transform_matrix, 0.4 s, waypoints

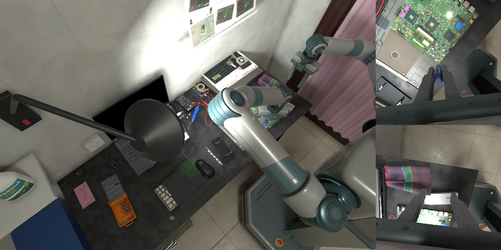R 497 -347 147, 0 0 -100, -100 1 0, 60. L 433 -32 116, 0 0 -100, -71 -70 0, 19. Base. Camera 252 577 1131, 39 -27 -88, -65 -76 -5
right matrix: -0.011 -1.000 -0.002 0.497 -1.000 0.011 -0.001 -0.347 0.001 0.002 -1.000 0.147; gripper: 0.060
left matrix: 0.701 -0.714 -0.004 0.433 -0.714 -0.701 0.001 -0.032 -0.003 0.002 -1.000 0.116; gripper: 0.019
base: 0.000 0.000 0.000

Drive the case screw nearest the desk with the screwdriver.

left matrix: -0.247 -0.969 -0.006 0.431 -0.969 0.247 0.005 -0.032 -0.003 0.007 -1.000 0.114; gripper: 0.000
